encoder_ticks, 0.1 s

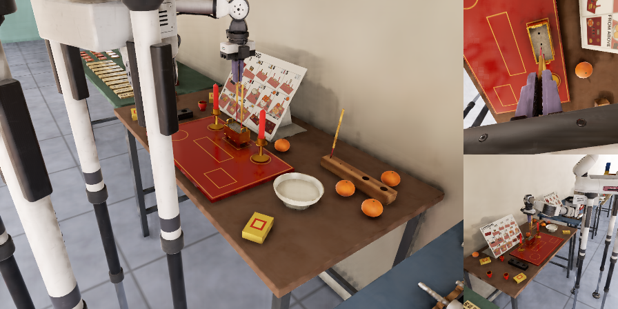R joints -68 107 82 123 72 87 -126, 632 26 261, 0 0 -100, 94 -34 0, 6. Torso joints 682. Base. Camera -311 -653 631, 69 52 -50, 60 -80 1
1278,3261,2984,3445,2865,3043,617,6,682,0,0,2048

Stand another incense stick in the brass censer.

1282,3253,3001,3449,2881,3033,613,0,682,0,0,2048
